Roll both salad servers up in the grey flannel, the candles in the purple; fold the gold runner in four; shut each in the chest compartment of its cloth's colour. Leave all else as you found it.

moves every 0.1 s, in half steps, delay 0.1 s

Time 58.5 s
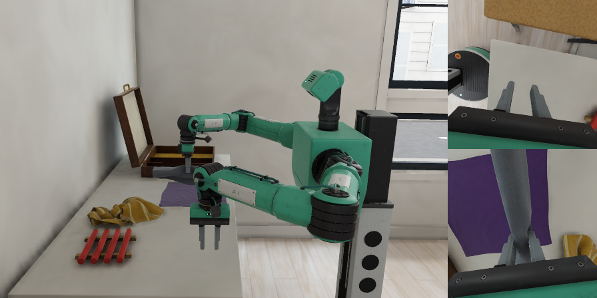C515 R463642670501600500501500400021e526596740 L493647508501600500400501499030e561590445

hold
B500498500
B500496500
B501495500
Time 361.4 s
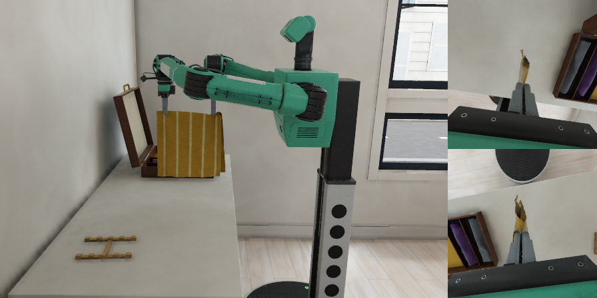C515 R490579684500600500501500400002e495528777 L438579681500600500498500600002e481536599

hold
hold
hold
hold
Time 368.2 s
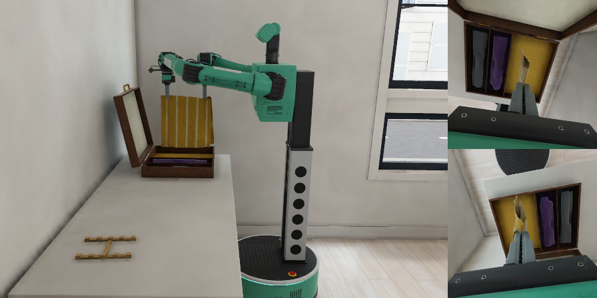C515 R475579819500600500502500400002e479528912 L422578816500600500498500600002e466536734

hold
hold
hold
hold
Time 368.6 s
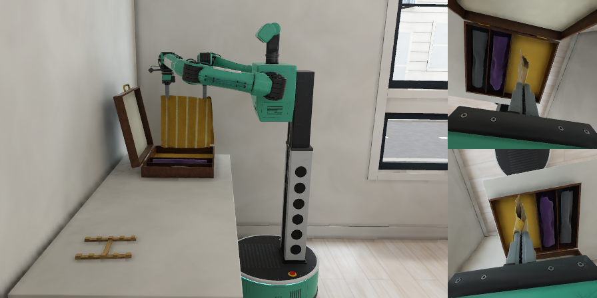C515 R475579819500600500502500400002e479528912 L422578816500600500498500600002e466536734

hold
R496500488 L496500490
R488502478 L489504483
R485508468 L484510476
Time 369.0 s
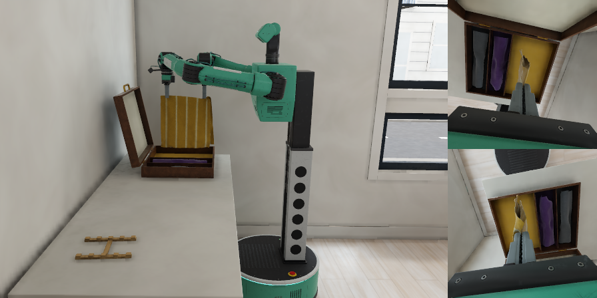C515 R474579818500600500502500400002e478528911 L421579815500600500498500600002e466536734

R484514466 L484516474
R489520469 L488520476
R494526477 L493526479
R497534482 L497534482
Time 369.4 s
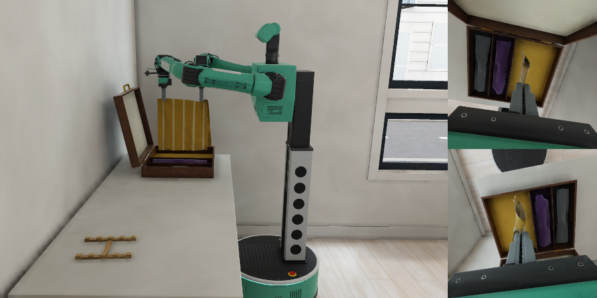C515 R470583811500600500502500400002e474530905 L418583810500600501498499600002e465538731

R500540486 L500540488
R501544492 L501542492
R502542498 L501542496
R503540504e499518504 L500540502e499516506
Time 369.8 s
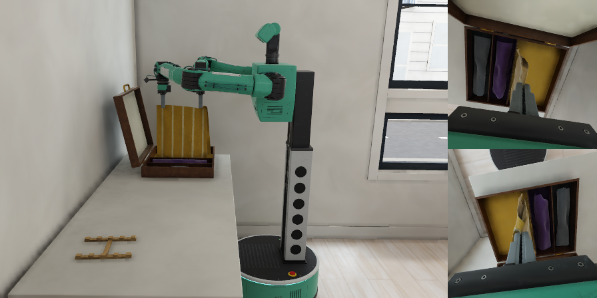C515 R470593809500600500502500400002e472535902 L417592808500600501498499600002e465543728

R502538510 L504538510
R503534520 L503534520
R502532526 L502532526
R500530528 L500530528
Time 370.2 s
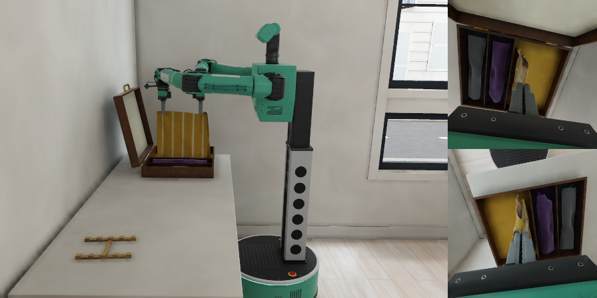C515 R470601812500600500502500400002e472539905 L417601811500600501498499600002e465547730

R502530528 L502530528
R502530526 L502528528500500502500
R502530528 L502530528
R502530528 L502530526
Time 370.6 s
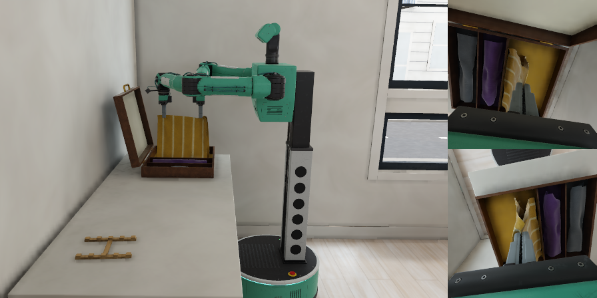C515 R469608819500600500502500400002e475543911 L417608818500600500498500600002e464551736

R502530528 L502528526
R502528528 L500528526
R502530528 L502530528
R502530528 L502528528
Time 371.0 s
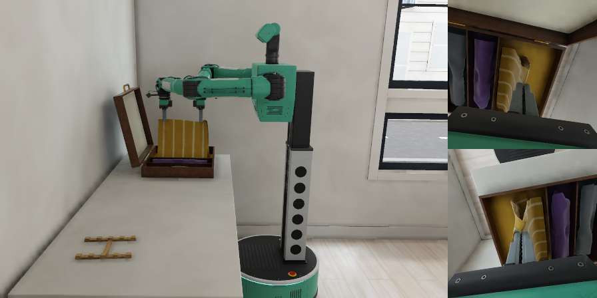C515 R470615825500600500502500400002e478548917 L417615824500600500498500600002e465555743

R502528526 L500528528
R502528528e516508522 L502528528e505514542
R502530528 L502528528e505510544
R500528528 L500526528
